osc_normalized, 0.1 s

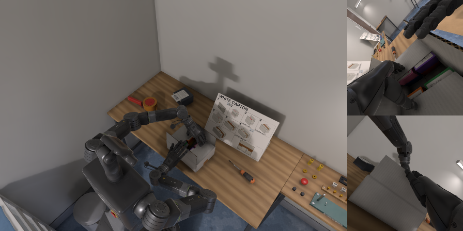R 397 28 918, 72 6 -69, 69 7 73, 29, tips 56 104 74, 26 143 96, 5 153 102, -18 145 98, -41 123 85. L 558 35 906, 11 -1 -99, 3 100 -1, 96, tips 16 10 123, 21 -105 124, 4 -107 126, -13 -107 122, -28 -103 103. Base. Camera -134 -522 2273, 42 45 -78, 70 -71 -3

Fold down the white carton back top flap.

[0.050, 0.000, -0.023, 0.000, 0.000, 0.000, 0.39, 0.000, 0.000, 0.000, 0.000, 0.000, 0.000, 0.000, 0.000, 0.000, 0.000, 0.000, 0.000, 0.000, 0.000, 0.000, 0.000, 0.000, 0.000, 0.000, 0.000, 0.000, -1.00, 0.000, 0.000, 0.000, 0.000, 0.000, 0.000, 0.000, 0.000, 0.000, 0.000, 0.000, 0.000, 0.000, 0.000, 0.000, 0.000, 0.000, 0.000]
